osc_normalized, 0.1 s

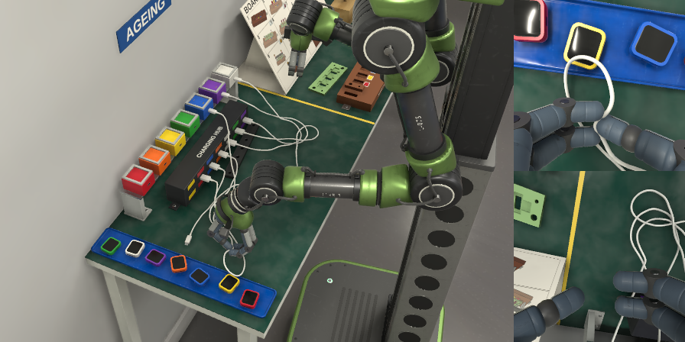R 337 -288 157, 8 1 -100, -15 99 0, 23, tips 0 -21 129, 12 19 130, -12 19 130. L 350 290 46, 2 21 -98, 99 -10 0, 0, tips 0 6 129, 12 -5 131, -12 -5 131. Base. Camera 36 1174 1292, 19 -67 -72, -96 -27 0

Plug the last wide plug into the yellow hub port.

[0.000, 0.000, 0.000, 0.000, 0.000, 0.000, 0.64, 0.000, 0.000, 0.000, 0.000, 0.000, 0.000, 0.000, 0.000, 0.000, 0.000, 0.000, 0.000, 0.000, 0.000, 0.000, 1.00, 0.000, 0.000, 0.000, 0.000, 0.000, 0.000, 0.000, 0.000, 0.000, 0.000, 0.000, 0.000]
